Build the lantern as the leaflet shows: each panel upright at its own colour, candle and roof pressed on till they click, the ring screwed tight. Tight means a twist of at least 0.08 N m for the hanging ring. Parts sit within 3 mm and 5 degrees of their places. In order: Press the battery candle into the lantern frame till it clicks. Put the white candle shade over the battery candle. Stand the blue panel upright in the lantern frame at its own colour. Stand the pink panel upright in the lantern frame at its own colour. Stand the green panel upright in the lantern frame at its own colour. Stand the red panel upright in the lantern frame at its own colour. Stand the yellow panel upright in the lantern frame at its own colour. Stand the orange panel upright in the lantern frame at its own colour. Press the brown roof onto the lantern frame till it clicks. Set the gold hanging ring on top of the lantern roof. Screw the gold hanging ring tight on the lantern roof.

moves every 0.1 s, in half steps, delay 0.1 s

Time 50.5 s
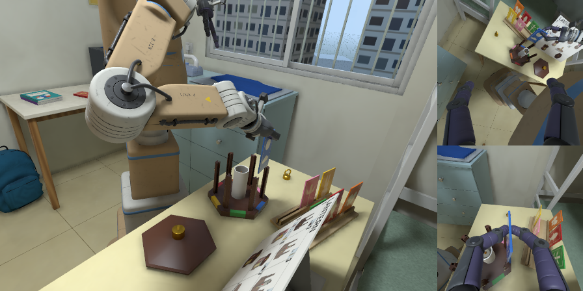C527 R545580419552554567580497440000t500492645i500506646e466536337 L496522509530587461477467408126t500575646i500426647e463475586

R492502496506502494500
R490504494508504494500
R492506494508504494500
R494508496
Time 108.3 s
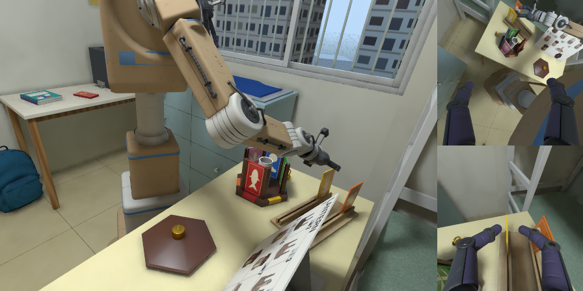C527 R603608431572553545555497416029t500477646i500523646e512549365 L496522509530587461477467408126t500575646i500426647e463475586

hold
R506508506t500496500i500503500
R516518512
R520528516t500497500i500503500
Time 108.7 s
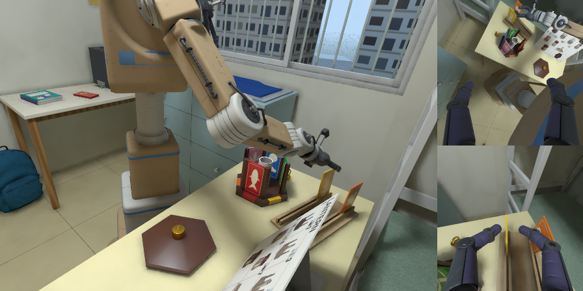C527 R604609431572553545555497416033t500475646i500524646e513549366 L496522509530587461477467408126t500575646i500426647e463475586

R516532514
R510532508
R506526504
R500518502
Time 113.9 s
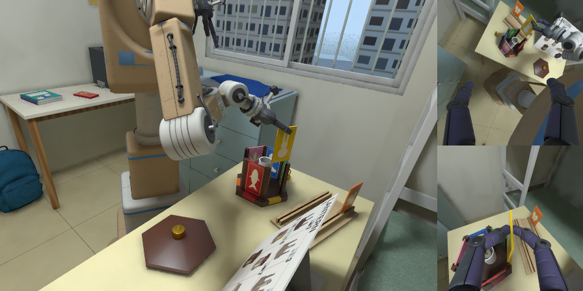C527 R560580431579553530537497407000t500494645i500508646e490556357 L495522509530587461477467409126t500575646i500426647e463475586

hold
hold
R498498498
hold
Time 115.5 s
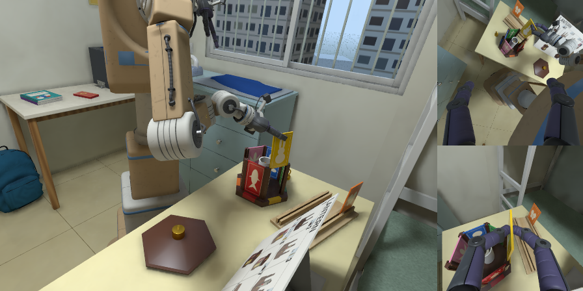C527 R558585430582549528535496406000t500494645i500508646e484557358 L496522509530587461477467408126t500575646i500426647e463475586

hold
hold
hold
R500510500498500502500
R504528502498500504500
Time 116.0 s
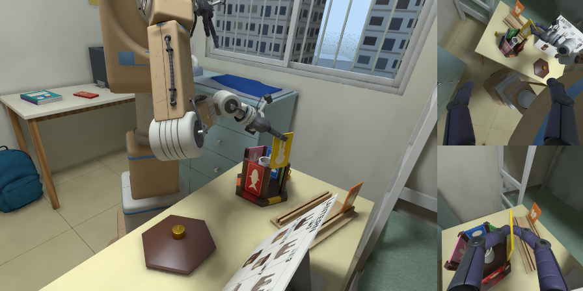C527 R559585431582550528535495406000t500494645i500508646e485557358 L496522509530587461477467408126t500575646i500426647e463475586

R504552502498500504500
R502572502498498504500e514494498
R500586500e510500504
R498588498e502508512
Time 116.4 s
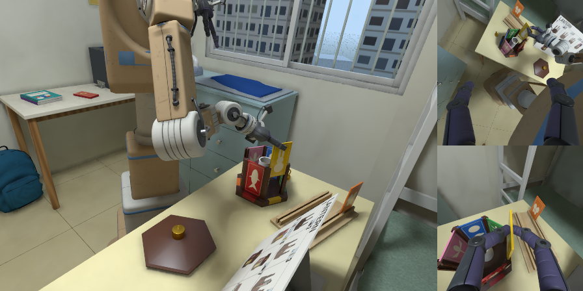C527 R560596431580553528535495407000t500494645i500508646e487557358 L496522509530587461477467408126t500575646i500426647e463475586

R496580500e496512518
R496566500e496512520
R498542498e498508514
R496520500e500504508
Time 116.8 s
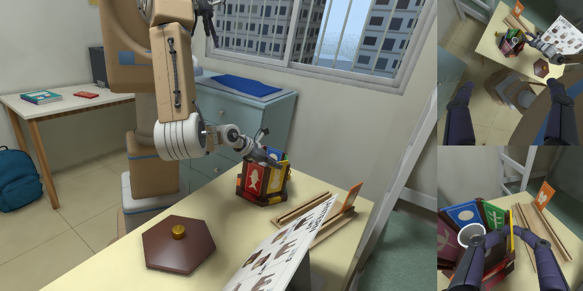C527 R560613431580553528536495407000t500494645i500508646e486559361 L496522509530587461477467408126t500575646i500426647e463475586

R498506500
R498500500
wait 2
Rt500512494i500480490
Rt500501500i500499500
Rt500498500i500502500
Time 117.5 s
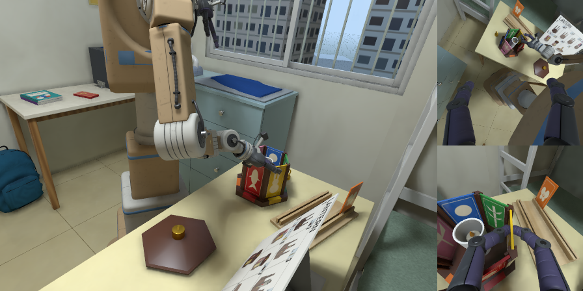C527 R560616431580553528536495407000t500494645i500509646e486559362 L496522509530587461477467408126t500575646i500426647e463475586

Rt500496500i500504500
Rt500488500i500510500
Rt500484500i500514500
Rt500488500i500510500
Ri500505500
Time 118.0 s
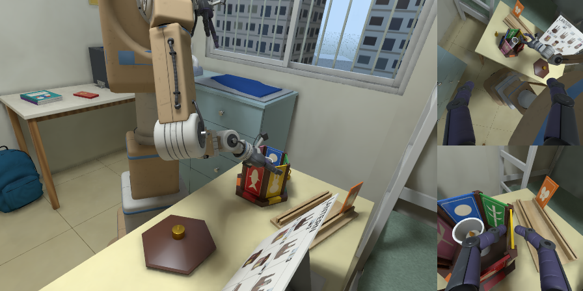C527 R560617431580553528536495407019t500482646i500518646e486559362 L496522509530587461477467408126t500575646i500426647e463475586

hold
hold
R498488500
R498470500
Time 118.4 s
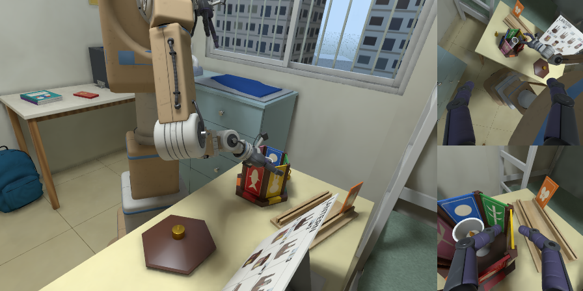C527 R560616431580553528536495407030t500477645i500523646e486559362 L496522509530587461477467408126t500575646i500426647e463475586

R500444498
R504416498
R524422492502498500500
R558454483502494500500
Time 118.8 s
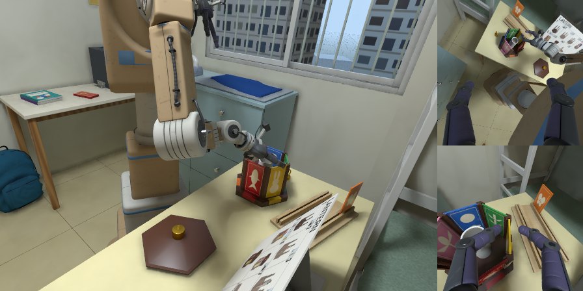C527 R560606431580553528536495407030t500477645i500523646e487557359 L496522509530587461477467409126t500575646i500426647e463475586

R584486471500490498500e568448463
R596504457500490500500
R599512441502490500500
R591512433502490502500
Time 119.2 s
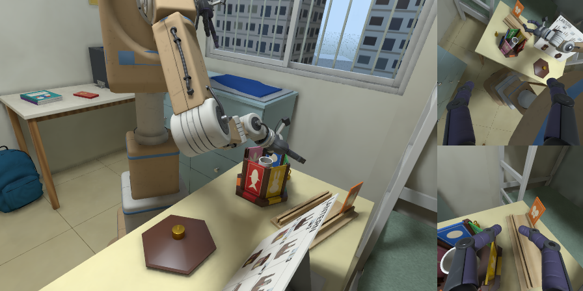C527 R576601426579553532541495409030t500477645i500523646e498548352 L496522509530587461477467408126t500575646i500426647e463475586

R581512423502492502500
R573512415500494502500
R563512407
R553512403500500500500e518478492
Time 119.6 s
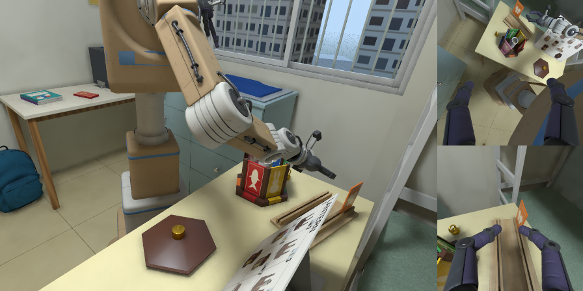C527 R594605411577553537546496411030t500477645i500523646e505541349 L496522509530587461477467408126t500575646i500426647e463475586

R539510408502504500500
R527506422500506500500
R512502452
R504500480
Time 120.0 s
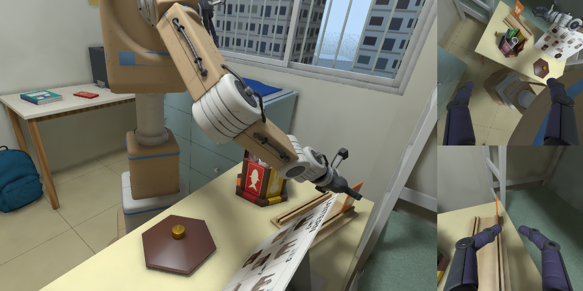C527 R603607392577553536544497410030t500477645i500523646e507537347 L496522509530587461477467408126t500575646i500426647e463475586

hold
R498496502
hold
hold
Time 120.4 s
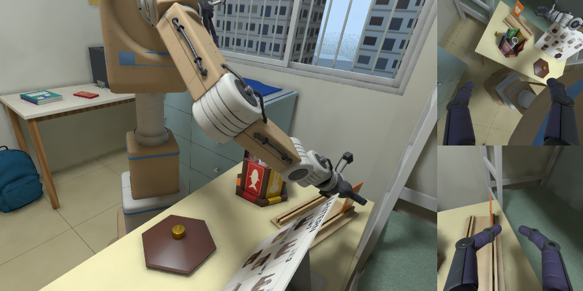C527 R604608389577553535544496410030t500477645i500523646e507537347 L496522509530587461477467408126t500575646i500426647e463475586

hold
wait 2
R498496504 B502500506
B507501520
B512503535
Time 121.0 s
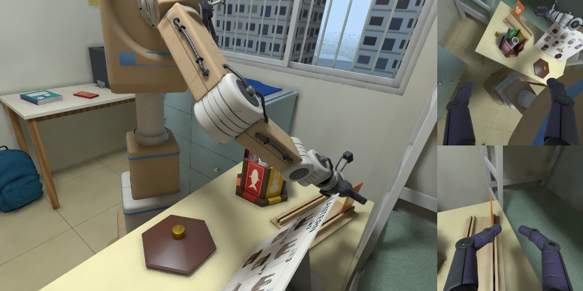C527 R605608391577553536545496411030t500477645i500523646e508537348 L495522510531587461478467408126t500575646i500426647e463475586

B515504542
B512503535
B507501519
hold
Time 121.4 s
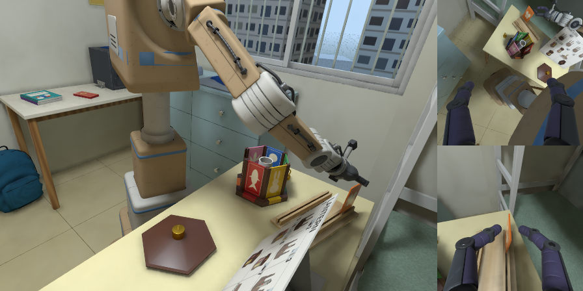C527 R617608413573553544554496416030t500477645i500523646e524537358 L495522519534587464488466407126t500575646i500426647e454476591

R492494494502500500500
hold
hold
hold
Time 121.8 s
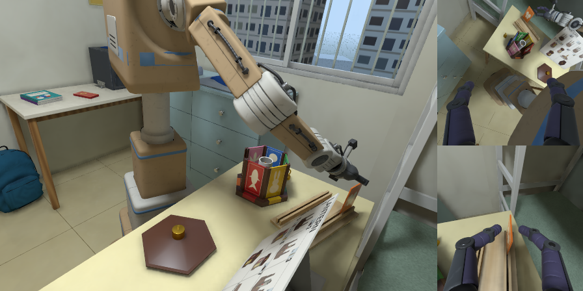C527 R616608412572553545554497416030t500477645i500523646e525537359 L494522518535587465488467406126t500575646i500426647e453475591

hold
hold
hold
R506508508t500497500i500503500
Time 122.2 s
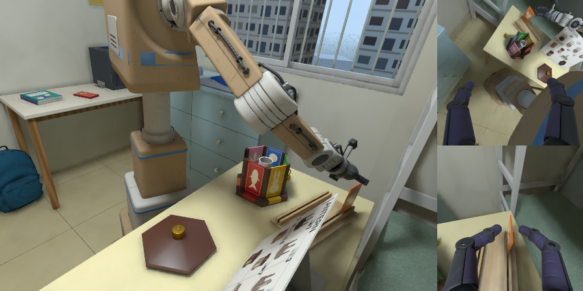C527 R617608412572553544554497416030t500477645i500523646e525537359 L495522519534587465488467406126t500575646i500426647e453475591

R514520514
R516530516i500503500
R514534512
R510530508
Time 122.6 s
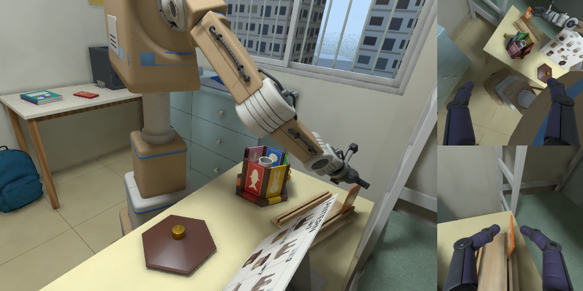C527 R620613415572553545554497416035t500474645i500526647e527541364 L495522519534587465488467406126t500575646i500426647e453475591

R504526504
R502518502
R500510502
hold
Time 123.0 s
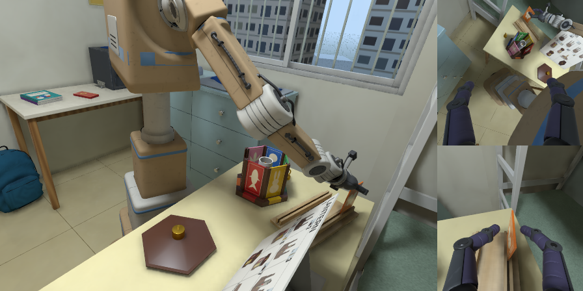C527 R621619416572553545554497416036t500474645i500526647e528545370 L495522518535587465488467406126t500575646i500426647e453475591

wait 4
R496496500
hold
hold
hold
Rt500504500i500495500
hold
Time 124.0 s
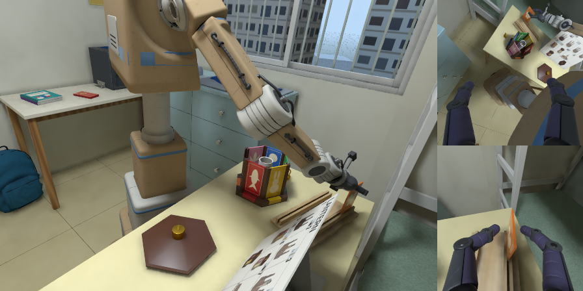C527 R621619416572553544554497416036t500474645i500526647e528546371 L495522518534587465488467406126t500575646i500426647e453475591

Ri500495500
Rt500504501i500495500
Ri500495500
Rt500504500i500495500
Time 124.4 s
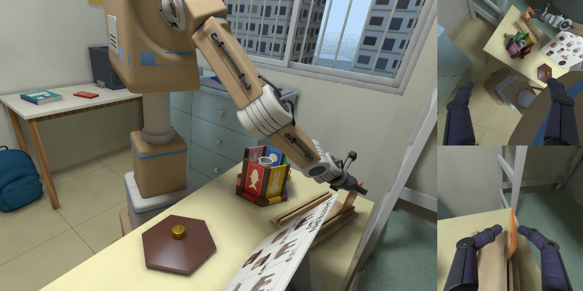C527 R621619416572553544554497416025t500479646i500520647e528546371 L495522518534587465488467406126t500575646i500426647e453475591

Rt500506500i500495500
Ri500495500
Rt500505500i500495500
Rt500505500i500495500
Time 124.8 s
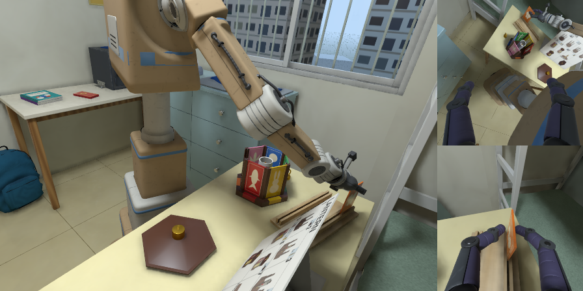C527 R621619416572553544554497416014t500484646i500515647e528546371 L495522518534587465488467406126t500575646i500426647e453475591

Rt500505500i500495500
Rt500505500i500495500
Rt500505500i500495500
Rt500503500i500497500
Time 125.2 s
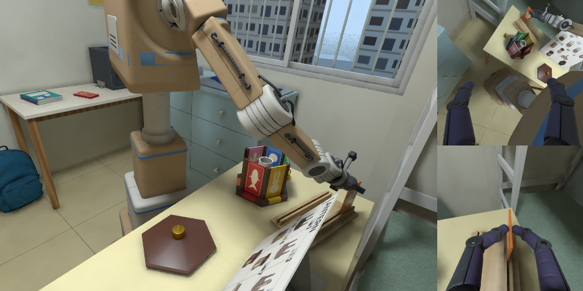C527 R621619416572553544554497416003t500490646i500509647e528546371 L495522518534587465488467406126t500575646i500426647e453475591

R496488500t500509495i500486493
R496474500t500518489i500472483
R498452500t500525484i500463474
R498428500i500465475
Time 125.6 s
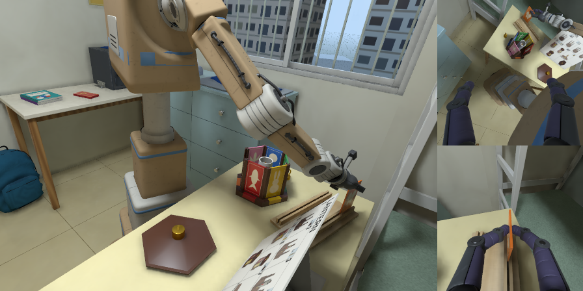C527 R621617416572553544554497416000t500492645i500507646e528545369 L495522519534587465488467406126t500575646i500426647e453475591

R496412502
R498406502t500523486i500465476e506442456
R496404502
R498402502
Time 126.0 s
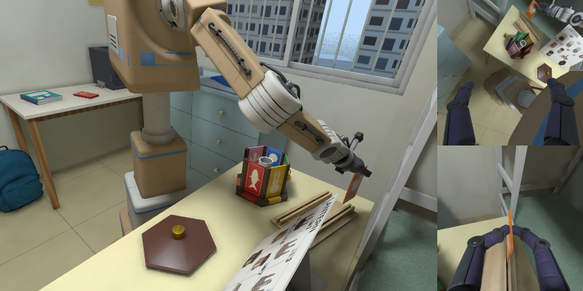C527 R621601416572553544554497416000t500493645i500507646e528535360 L495522518534587465488467406126t500575646i500426647e453475591

R488410510500496500500
R478420520500492502500
R462428536502486504500
R443440553504480508500
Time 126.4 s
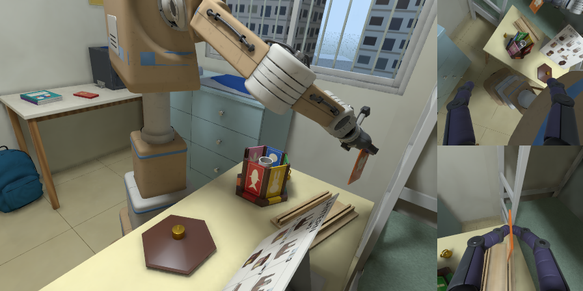C527 R619583417571553546556497417000t500493645i500507646e528523352 L495522518534587465488467406126t500575646i500426647e453475591

R431446561504478508500
R425448563502476508500
R423448561502476508500
R425452555504476506500e496482492
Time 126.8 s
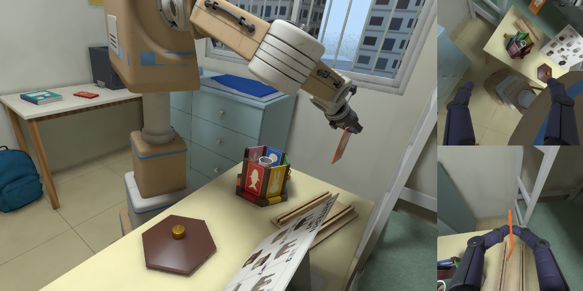C527 R606572429561556556567501426000t500493645i500507646e528514349 L495522519534587465488467406126t500575646i500426647e453475591

R425454551504476506500e486516494
R419454551504474506500e478552500
R411456549506474504500e468584508
R408460543506474502500e468600522
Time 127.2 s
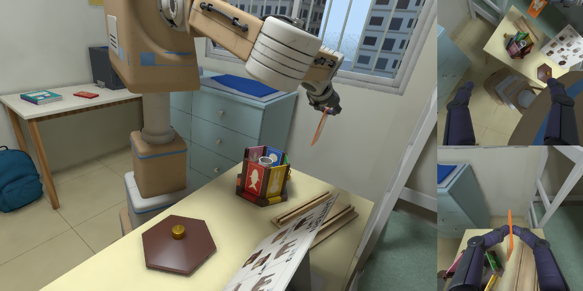C527 R590563441548557566578506438000t500493645i500507646e526516347 L495522519534587465488467406126t500575646i500426647e453475591

R404468537504474502500e470610538
R398482533504472500500e468584530
R398498527504472498500e464546510
R396518519504472496500
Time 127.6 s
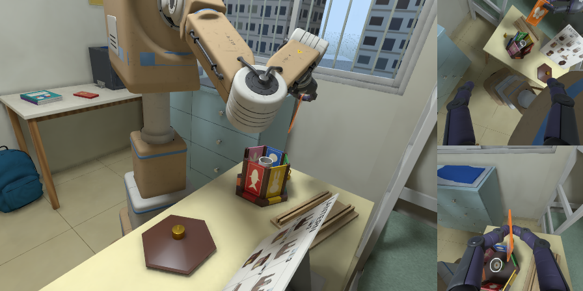C527 R571556448535555576588508453000t500493645i500507646e518535352 L495522519534587465488467406126t500575646i500426647e453475591

R400536513504472494500
R406552503502476492500
R412564497500478492500
R420572491498480490500
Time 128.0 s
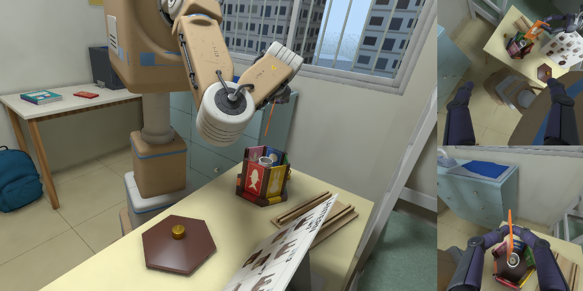C527 R550563451523552582596504471000t500493645i500507646e504543351 L495522518534587465488467406126t500575646i500426647e453475591

R430572489498482490500
R448556489496488494500
R466536492496492496500
R484516496
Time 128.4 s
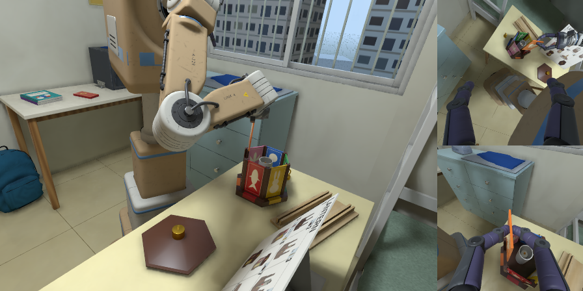C527 R536578449516551584598498482000t500493645i500507646e486547352 L495522519534587465488467406126t500575646i500426647e453475591

hold
R498498500
hold
R496500498502500500500
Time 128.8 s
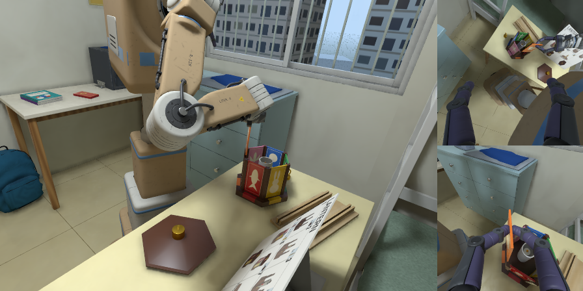C527 R534580449515552584599497484000t500493645i500507646e484547353 L495522519534587465488467406126t500575646i500426647e453475591

R498506494510502498500
R498512490514502496500
R498514492
R498512496
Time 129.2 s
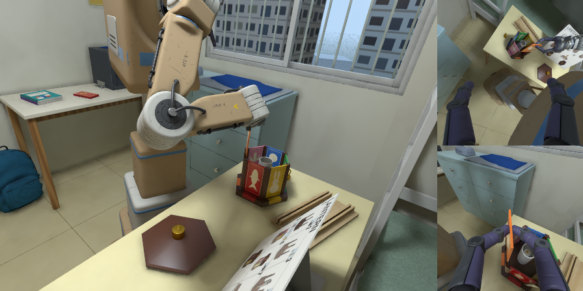C527 R534582447517546587598496483000t500493645i500507646e480548353 L495522519534587465488467406126t500575646i500426647e453475591

R498508498
R496504496
R496506502496502500500
R498506506492502500500t500523487i500464475
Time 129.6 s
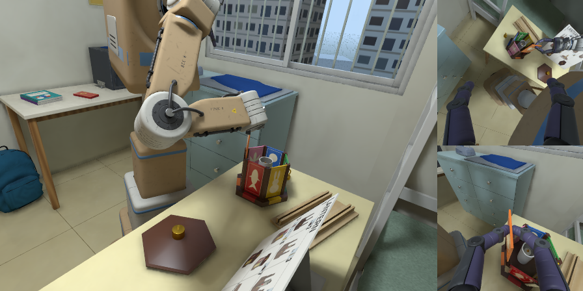C527 R534584447517546587598496483000t500493645i500507646e478548354 L495522519534587465488467406126t500575646i500426647e453475591

hold
hold
R498498500
hold
R498502502
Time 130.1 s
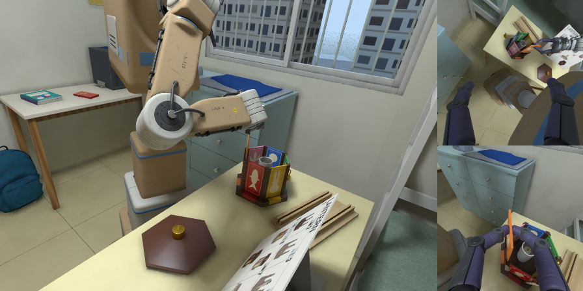C527 R534585447517549585598496482000t500493645i500507646e479549355 L495522519534587465488467406126t500575646i500426647e453475591

R498512504498500500500
R498530506496500500500
R498556506494500500500
R498576504
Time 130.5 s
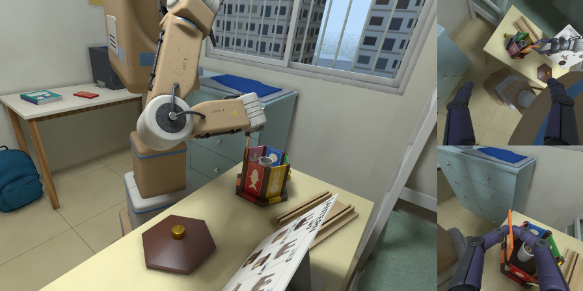C527 R534589448517550585598496482000t500493645i500507646e479550356 L495522519535587465488467406126t500575646i500426647e453475591

R498588502
R498590500
R498580498
R498564498
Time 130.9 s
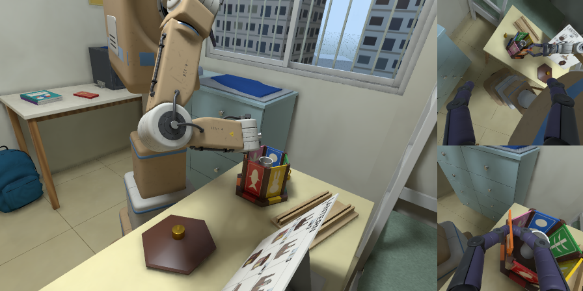C527 R535607449517551584598495483000t500493645i500507646e478555362 L495522519535587465488467406126t500575646i500426647e453475591

R498540500
R498518500
hold
hold
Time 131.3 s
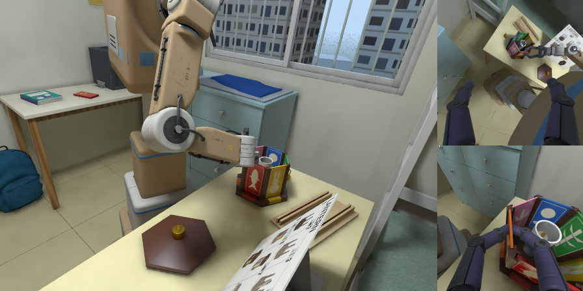C527 R535616449517551584598495483000t500493645i500507646e479558365 L495522519535587465488467406126t500575646i500426647e453475591

Rt500515492i500475485
R498500498t500504498i500493497 L498498500
Rt500498500i500501500
Rt500497500i500503500
Rt500494500i500506500
Rt500485500i500515500
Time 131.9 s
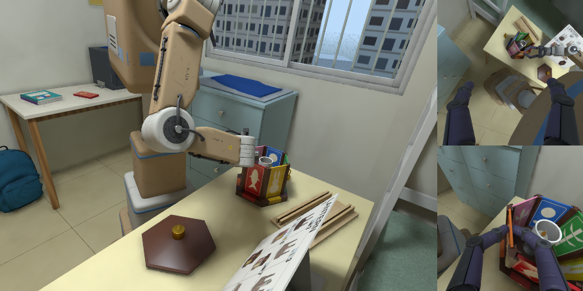C527 R534616449517552584598495483003t500490645i500510646e479558365 L495522519534587465488467406126t500575646i500426647e453476591

Rt500487500i500513500
Rt500492500i500509500
Ri500503500
hold
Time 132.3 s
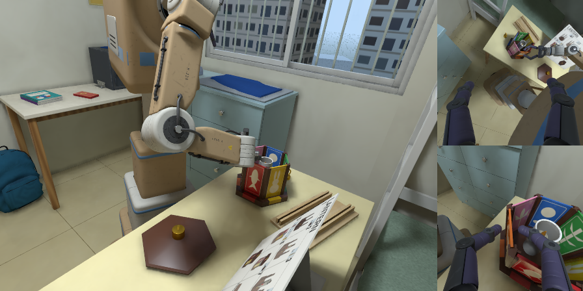C527 R535616449517552584598495483029t500477645i500522646e479558365 L495522519534587465488467406126t500575646i500426647e453475591

R498492500
R498476500
R498452500
R498422500
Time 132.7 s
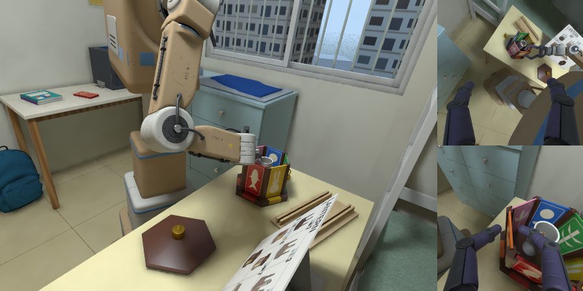C527 R535614449517552584598495483030t500477645i500523646e479557365 L495522519534587465488467406126t500575646i500426647e453475591

R508408504
R542428516498504502500
R574458527498508504500
R584494529498508504500
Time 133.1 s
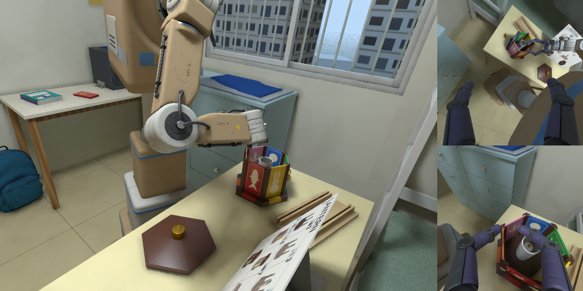C527 R540599451519553583598496481030t500477645i500523646e481555361 L494522519535587465488467406126t500575646i500426647e453475591

R570512525498506504500
R538510512498504502500
hold
hold
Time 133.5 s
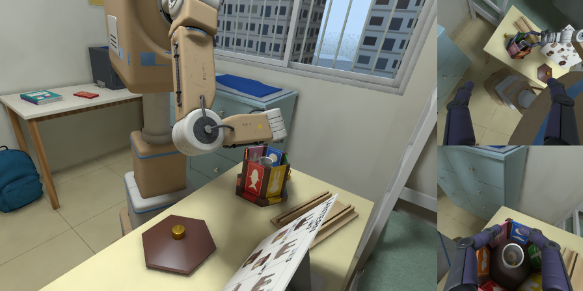C527 R553600455520555581597498477030t500477645i500523646e494558366 L495522519534587465488467406126t500575646i500426647e453475591

hold
hold
hold
R500500500
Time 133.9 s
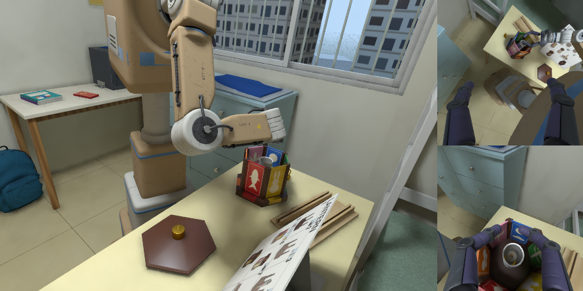C527 R552600455521555581597498477030t500477645i500523646e494558366 L495522519535587465488467406126t500575646i500426647e453475591

hold
hold
hold
B500500498
B500501492
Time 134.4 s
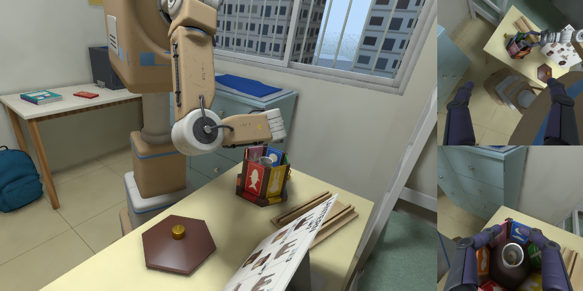C527 R553600455521555581597498477030t500477645i500523646e494558366 L495522519534587465488467406126t500575646i500426647e453475591

R498498500 B501503485
B501505477
B501506470
B502507462
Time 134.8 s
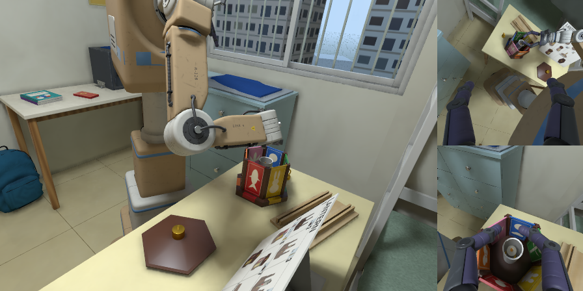C527 R552601451525555580596498472030t500477645i500523646e490558366 L497522518533587463483467407126t500575646i500426647e458475592

B503508455
B503509449
B503510442
B503511437
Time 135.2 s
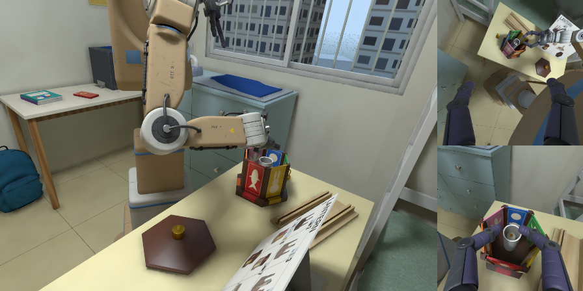C527 R548601441535555576591498459030t500477645i500523646e476558365 L503522514527587459471467410126t500575646i500426647e473475593

B503512431
B504513428
B504514424
B504514420
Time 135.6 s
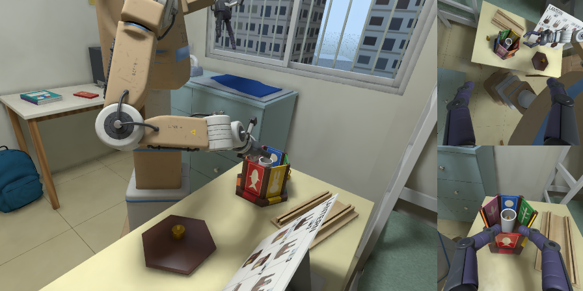C527 R540600426550555567581498442030t500477645i500523646e455558366 L511522508519587454454467418126t500575646i500426647e497475591

B505515417
B505515415
R498498502 B505515413
B505515412
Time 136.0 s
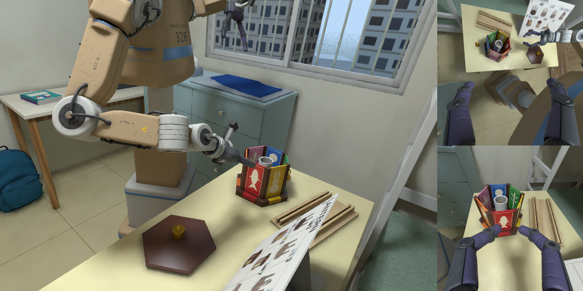C527 R527601412564555553565498424030t500477645i500523646e431558374 L518522498507587451435467431126t500575646i500426647e524475582

B505516411
B505516412
B505516413
B504515415
